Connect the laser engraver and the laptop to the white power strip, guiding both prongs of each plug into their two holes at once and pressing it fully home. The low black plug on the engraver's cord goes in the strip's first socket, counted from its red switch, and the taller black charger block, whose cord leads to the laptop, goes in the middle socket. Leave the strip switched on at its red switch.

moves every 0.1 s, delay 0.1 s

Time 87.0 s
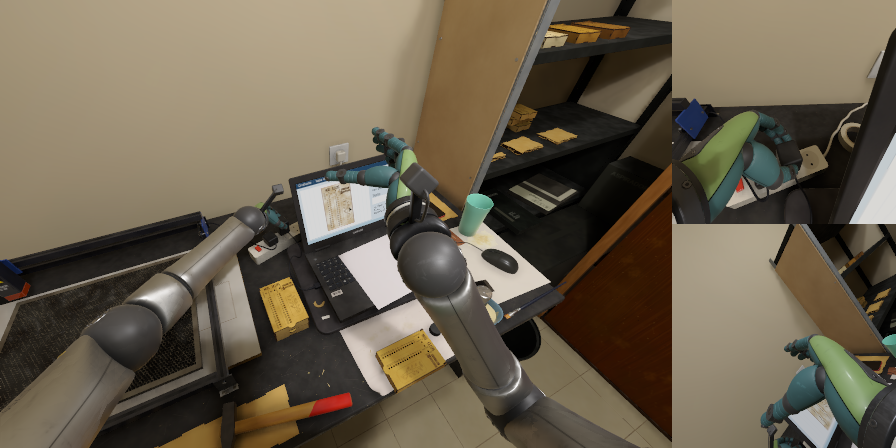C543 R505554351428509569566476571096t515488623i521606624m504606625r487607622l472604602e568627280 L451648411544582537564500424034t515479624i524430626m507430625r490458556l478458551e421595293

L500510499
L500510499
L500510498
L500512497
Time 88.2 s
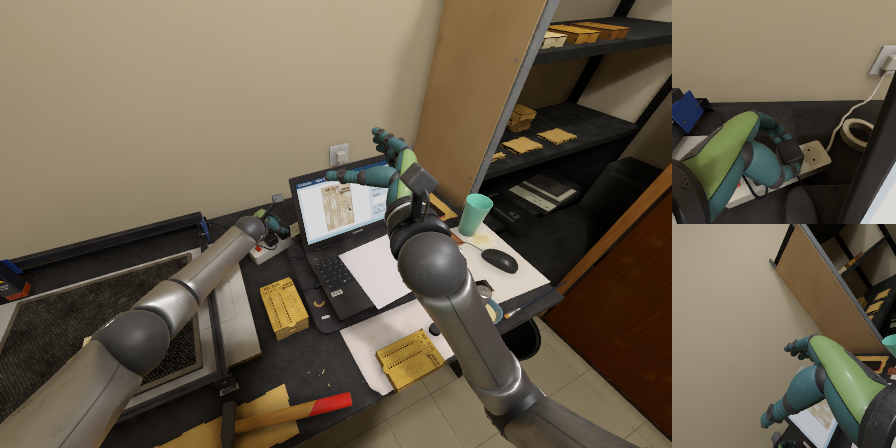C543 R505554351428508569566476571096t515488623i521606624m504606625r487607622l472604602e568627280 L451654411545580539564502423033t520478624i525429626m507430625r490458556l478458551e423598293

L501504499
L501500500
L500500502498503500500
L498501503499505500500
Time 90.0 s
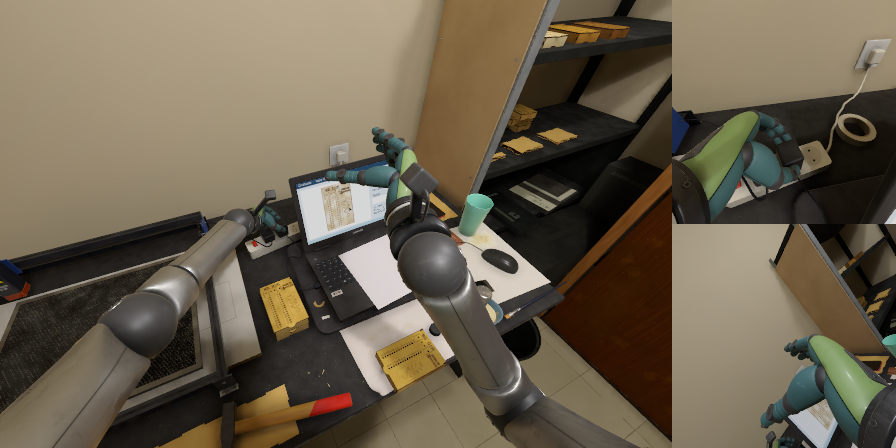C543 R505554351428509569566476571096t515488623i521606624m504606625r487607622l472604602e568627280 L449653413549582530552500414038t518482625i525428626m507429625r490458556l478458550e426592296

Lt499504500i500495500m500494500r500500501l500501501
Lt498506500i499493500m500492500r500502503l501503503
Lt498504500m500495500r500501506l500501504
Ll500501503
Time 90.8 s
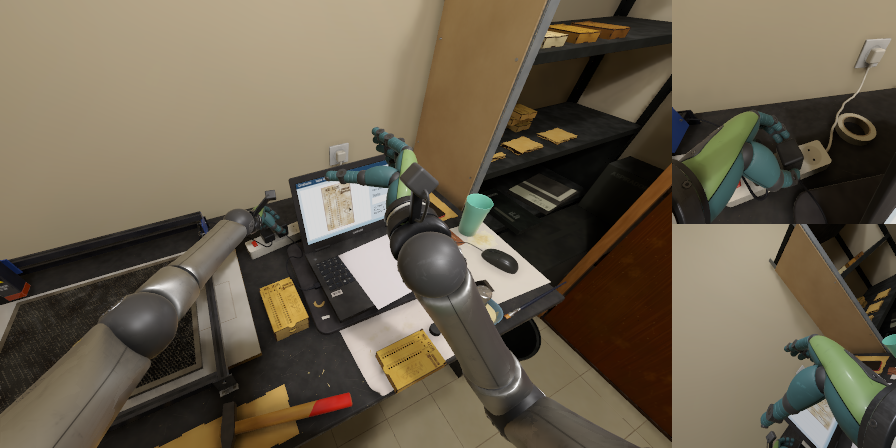C543 R505554351428509569566476571096t515488623i521606624m504606625r487607622l472604602e568627280 L449653413549582530552500414050t515486625i524421625m507421625r490460563l479461558e427592296

L500498500r500500502
L499487499500501501500r500500502
L498478499501501501500e478497497
L495480497503501502500
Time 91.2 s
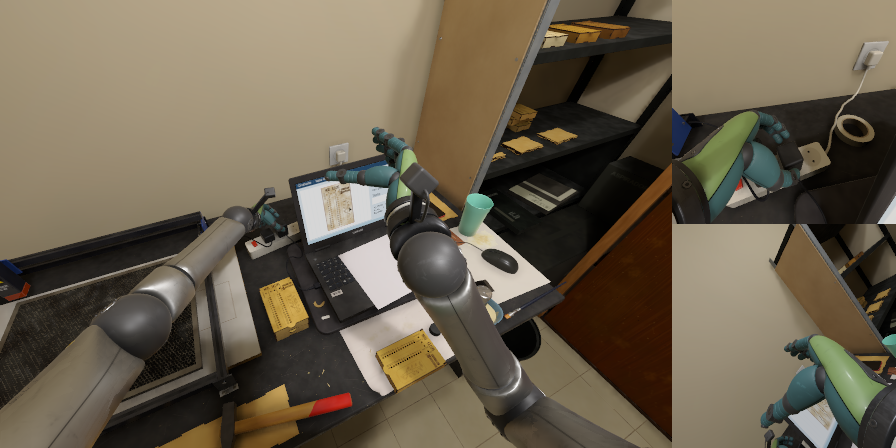C543 R505554351428509569566476571096t515488623i521606624m504606625r487607622l472604602e568627280 L449650413549582530551501414050t515486625i524421625m507421625r490460566l479461560e424592296

L493488494504502504500
L490495491506504506500
L488496491507505508500
L487498490507504508500
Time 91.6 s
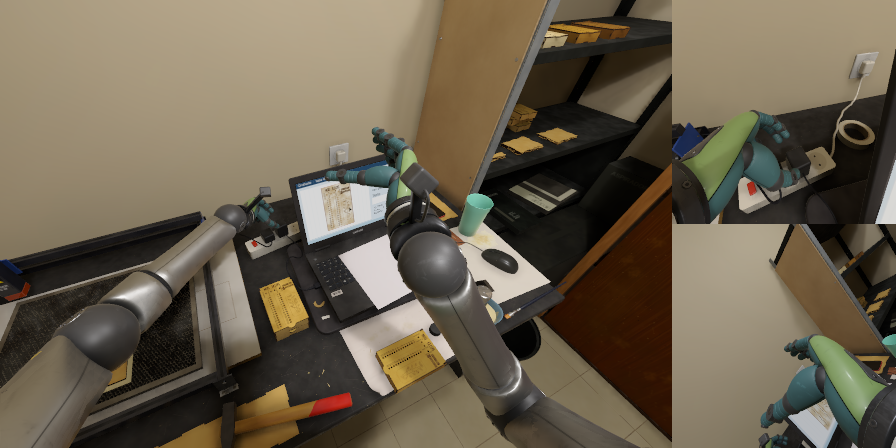C543 R505554351428508569566476571096t515488623i521606624m504606625r487607622l472604602e568627280 L445645411544583534547511413050t515486625i524421625m507421625r490460566l479461560e414593292

L489498491507504507500
L490499492506503506500
L492499495505502505500
L496500497503502502500
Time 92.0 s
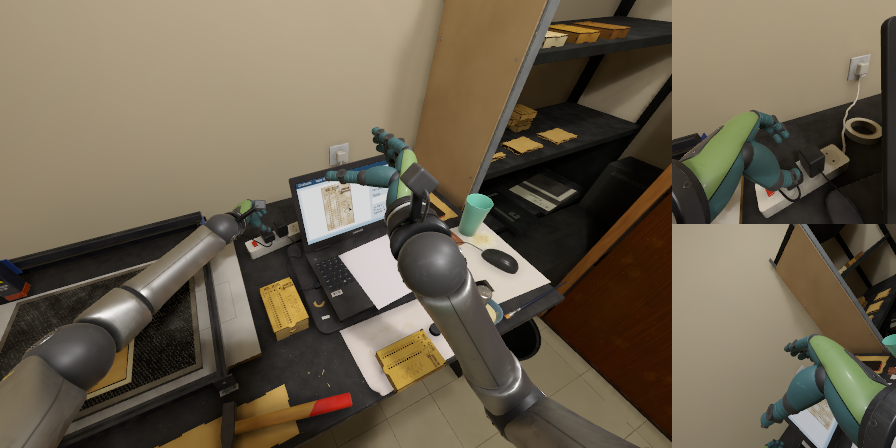C543 R505554351428509569566476571096t515488623i521606624m504606625r487607622l472604602e568627280 L440644407537584540541524412050t515486625i524421625m507421625r490460566l479461560e406597287

L499500499501501500500
hold
hold
Lt504498500i500496501m499499500
Lt530482498i501483499m499487502r500501505l500501501
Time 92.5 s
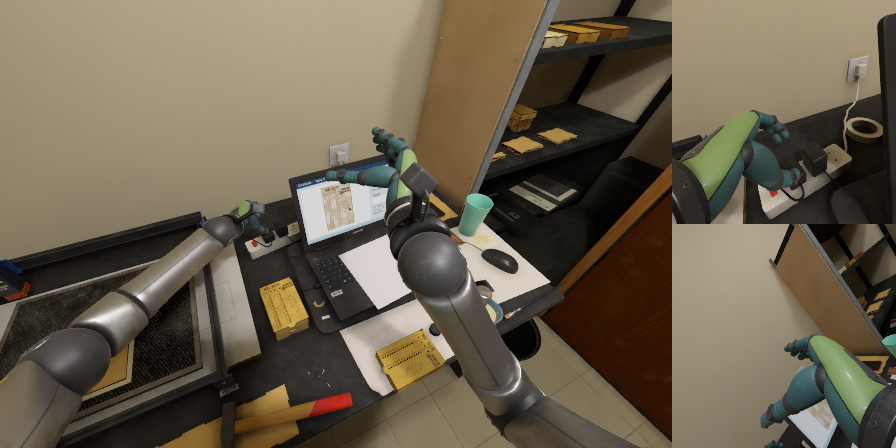C543 R505554351428509569566476571096t515488623i521606624m504606625r487607622l472604602e568627280 L439644407536584541540526412050t516486625i524421625m507421625r490460566l479461560e405598285

Lt550460486i502462492m499461499r498491534l499500516
Lt547441468i502452481m499442487r493449553l493479540
Lt517434456i501458475m498446477r493405530l482436536
Lt489446461m499467479r495413499l480421508
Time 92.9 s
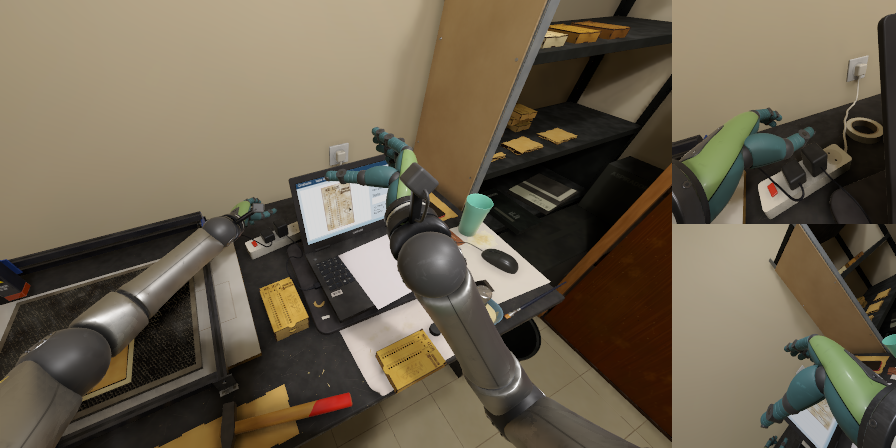C543 R505554351428509569566476571096t515488623i521606624m504606625r487607622l472604602e568627280 L439644407536584541540526412050t572437604i526375613m505370620r486431616l477451592e405598285

Lt485471479i500489490r499452482l486444488
Lt492492495i499500501m500497498l497483490
Lt498508508i494520517m499517512r500506504l500498498
Lt494522513i491552529m499571519r502546517l503519511
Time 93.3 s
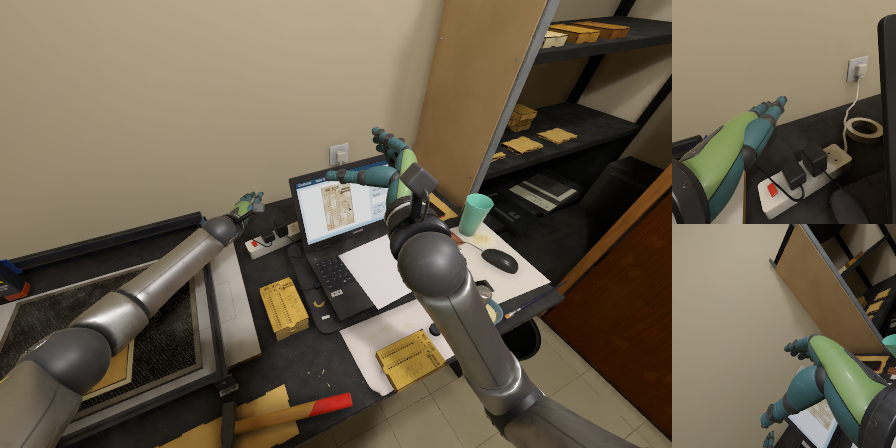C543 R505554351428509569566476571096t515488623i521606624m504606625r487607622l472604602e568627280 L439644407536584541540526412028t559398575i525360601m505349605r483362604l459384592e405598285

Lt483535512i493580521m501600486r505587495l512558507
Lt471542501i497567508m502580458r507583457l517572481
Lt472536493i500537498m503535458r506546451l513552458
Lt480524493m501507481l509518466
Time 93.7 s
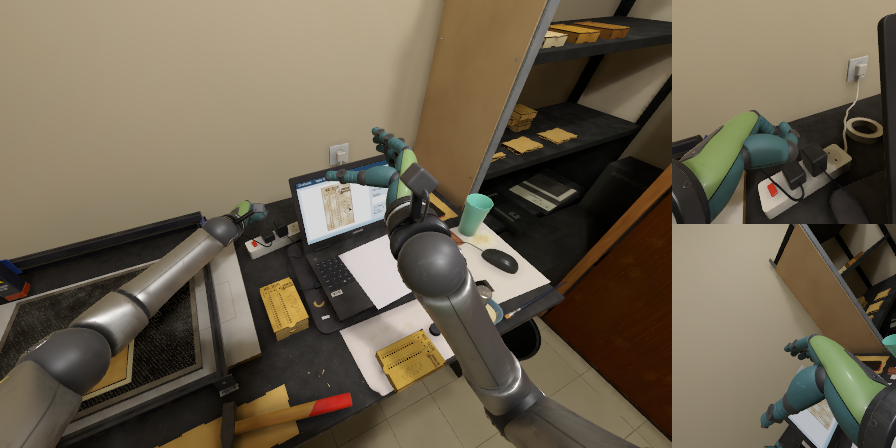C543 R505554351428509569566476571096t515488623i521606624m504606625r487607622l472604602e568627280 L439644407536584541540526412000t536438587i517442627m505454589r490457586l471455587e405598285

Lt492509497i500503499m500502493r500501492
Lt496504498i500505499m500500495r500500495l501500494
L497502498501500501500r500499496
L492507495503501503500i501504499
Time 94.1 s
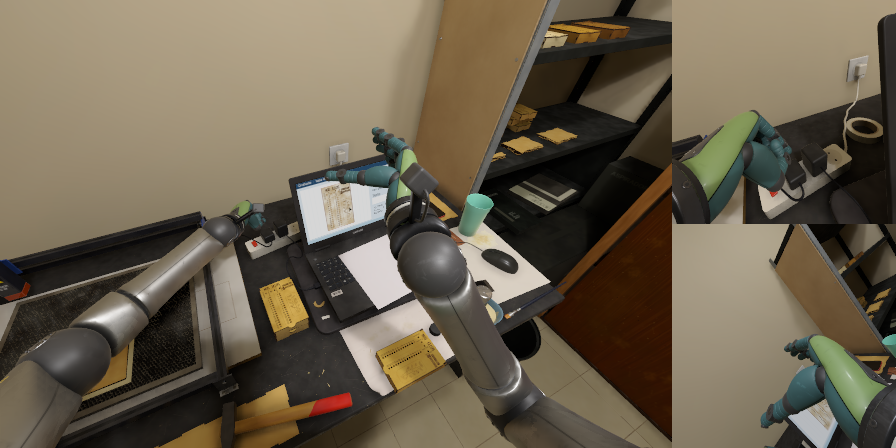C543 R505554351428509569566476571096t515488623i521606624m504606625r487607622l472604602e568627280 L439644407536584541540526412000t523454581i517448626m506457576r490460569l477461563e405598285

L486513491505503506500r500500499
L482517488506504507500i500501500
L482516488507504507500
L485514490506503506500
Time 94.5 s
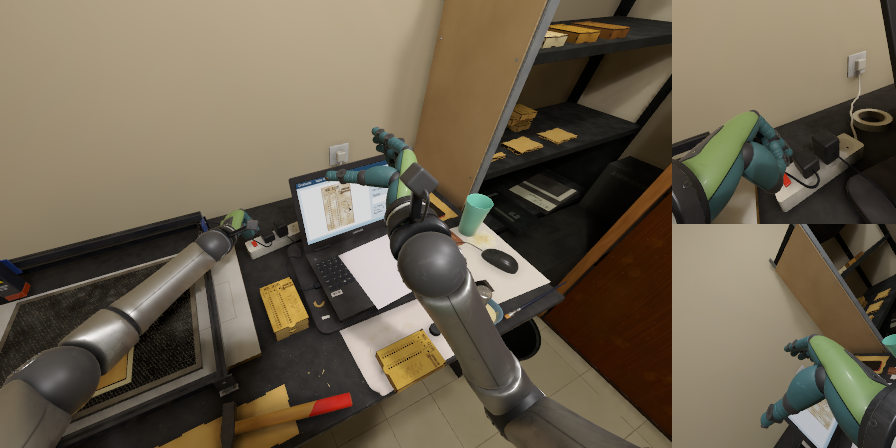C543 R505554351428509569566476571096t515488623i521606624m504606625r487607622l472604602e568627280 L432649403531583546533536413000t521456580i517452625m506457575r490460566l478461560e402601280

L490510493504502504500
L496504497
L499501499
hold
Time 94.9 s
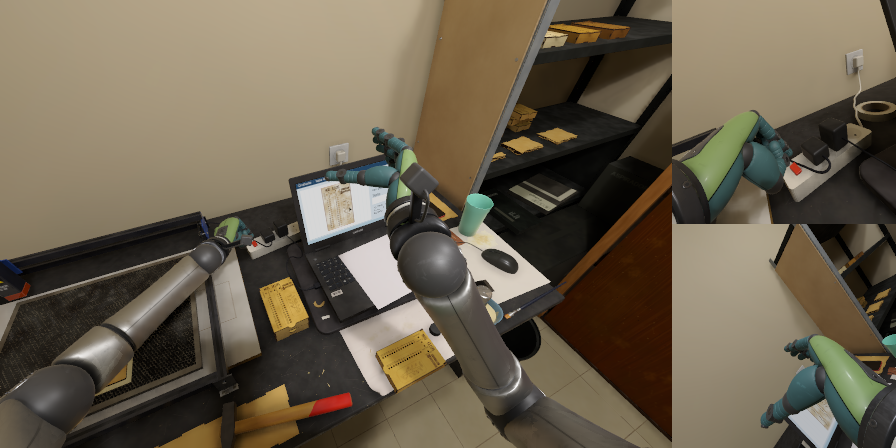C543 R505554351428509569566476571096t515488623i521606624m504606625r487607622l472604602e568627280 L429653400528582550529542414000t521456580i517453624m506457575r490460566l478461560e400606276

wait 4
L500505501
L501511501
L501514500
L501513500
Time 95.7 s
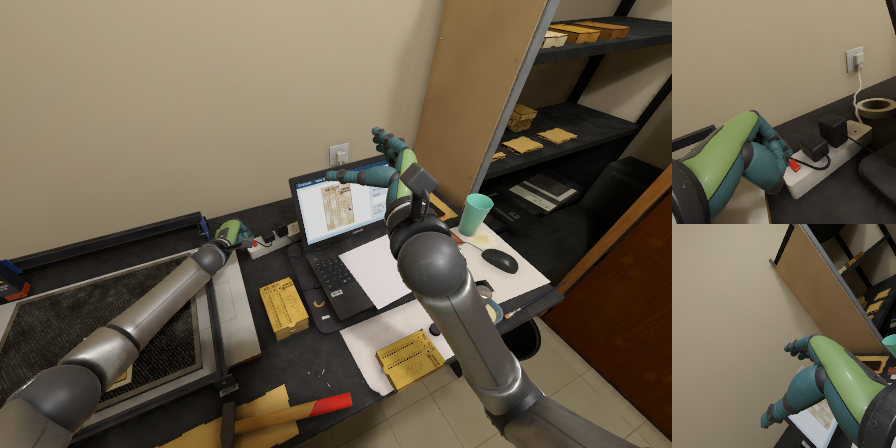C543 R505554351428509569566476571096t515488623i521606624m504606625r487607622l472604602e568627280 L429656401528582550529542414000t521456580i517453624m506457575r490460566l478461560e402606276

L500512500
L500512499
L500513498
L500515497
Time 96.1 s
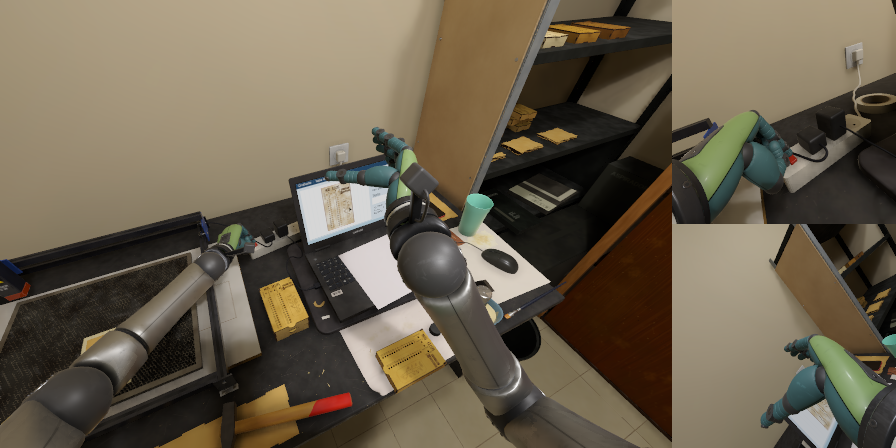C543 R505554351428508569566476571096t515488623i521606624m504606625r487607622l472604602e568627280 L429660401528582550529542414000t521456580i517452625m506457575r490460566l478461560e405609276

L500513498
hold
hold
L500495499e491494500
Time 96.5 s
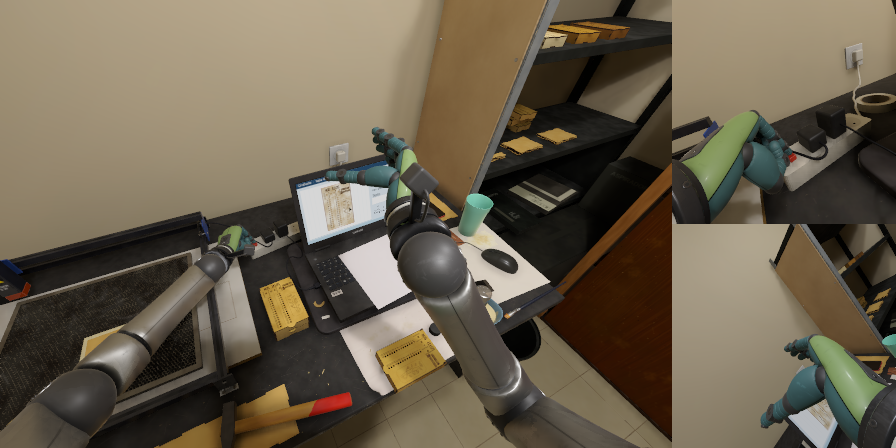C543 R505554351428508569566476571096t515488623i521606624m504606625r487607622l472604602e568627280 L429661401528581551529543415000t521456580i517451625m506457575r490460566l478461560e406610276

L500477498e480488499
L501462489i500502499e469487490
L502458476i500499500e464490480
L502462466e464493474
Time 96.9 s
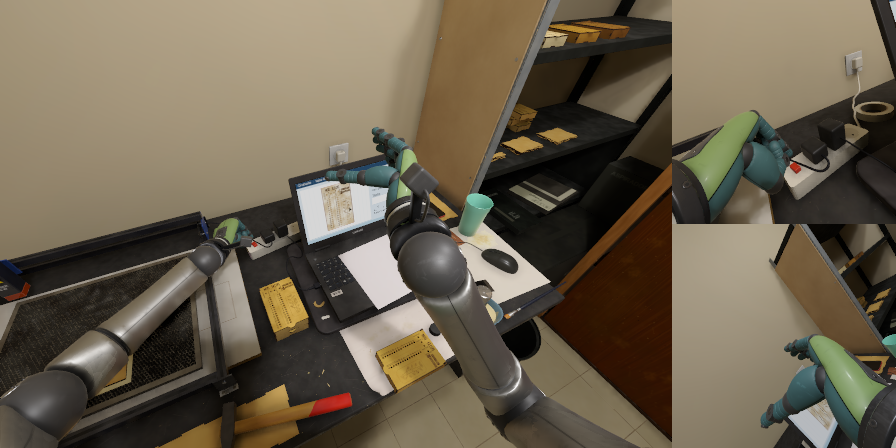C543 R505554351428508569566476571096t515488623i521606624m504606625r487607622l472604602e568627280 L429649397528582550529542414000t521456580i518454624m506457575r490460566l478461560e398606274

L503465461i500498501e467494471
L502468460e470493472
L502471464e475492476
L502476471e481492482
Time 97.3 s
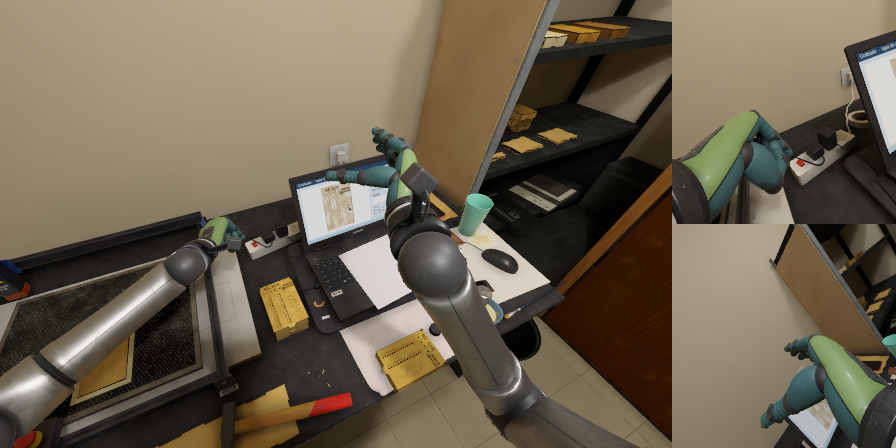C543 R505554351428508569566476571096t515488623i521606624m504606625r487607622l472604602e568627280 L430635381527582550529542414000t521456580i518453624m506457575r490460566l478461560e384604262

L502483478e486494487
L501491489
L500497497
hold
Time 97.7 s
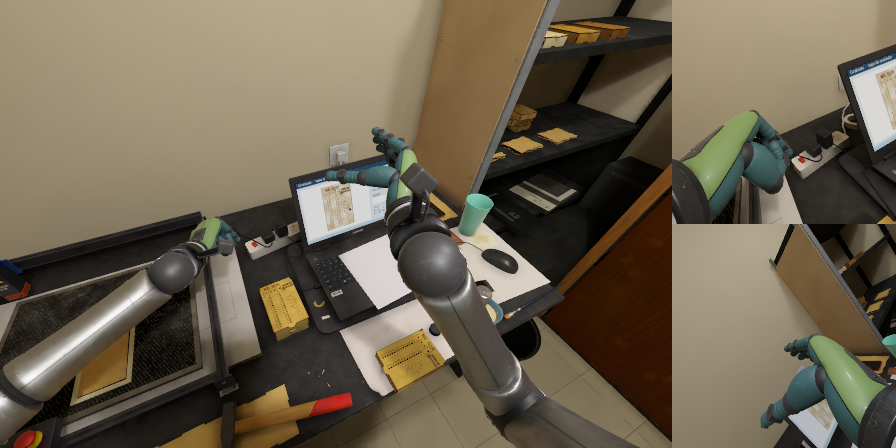C543 R505554351428508569566476571096t515488623i521606624m504606625r487607622l472604602e568627280 L431628373528582550529542414000t521456580i518452624m506457575r490460566l478461560e378601256

hold
hold
hold
hold
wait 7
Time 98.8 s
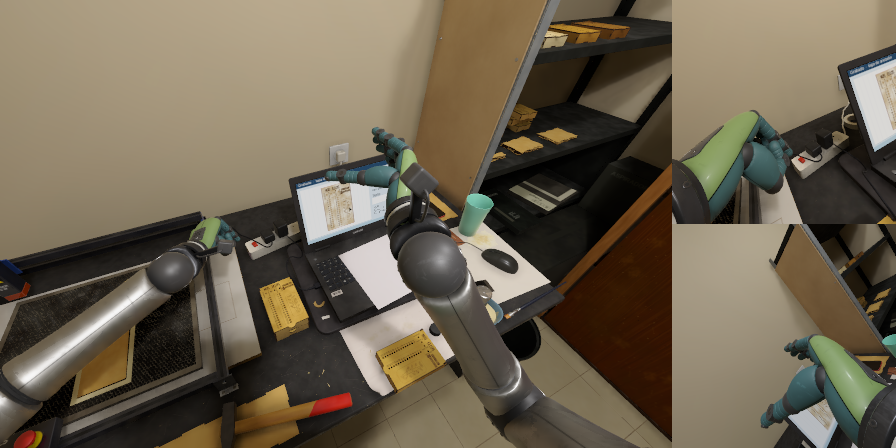C543 R505554351428509569566476571096t515488623i521606624m504606625r487607622l472604602e568627280 L431628373528582550529542414000t521456580i518452624m506457575r490460566l478461560e378601256

hold
hold
hold
hold
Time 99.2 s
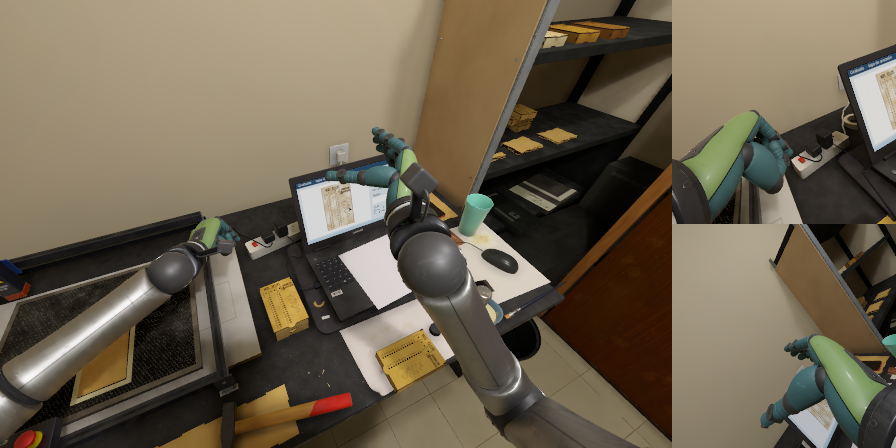C543 R505554351428509569566476571096t515488623i521606624m504606625r487607622l472604602e568627280 L431628373528582550529542414000t521456580i518452624m506457575r490460566l478461560e378601256

done
